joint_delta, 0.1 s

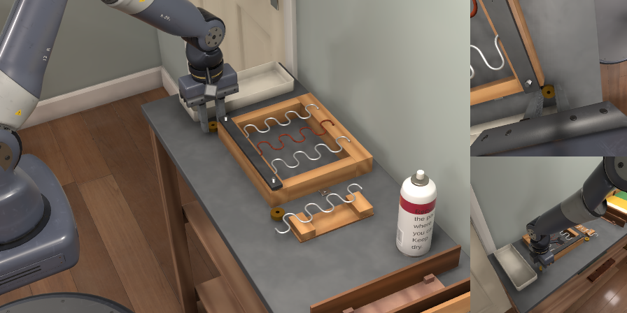R joints -12 46 88 1 46 -76, 515 101 18, 1 1 -100, -100 3 -1, 25. Torso joints 358. Camera 44 -1121 985, 30 72 -63, 90 -44 -7

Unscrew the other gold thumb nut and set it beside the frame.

R500501500500500500510
